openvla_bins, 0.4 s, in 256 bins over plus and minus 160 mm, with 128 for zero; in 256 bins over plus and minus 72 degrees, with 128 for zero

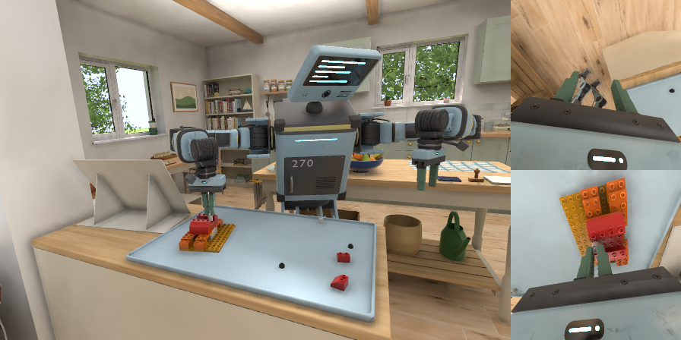R -150 137 874, 5 98 21, -98 1 19, 8. L 562 49 866, 6 98 20, -85 15 -50, 60. Base. Camera 407, -5 -98 -21

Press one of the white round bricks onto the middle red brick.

127 136 126 128 128 128 0 128 128 128 128 128 128 138 128 128 128
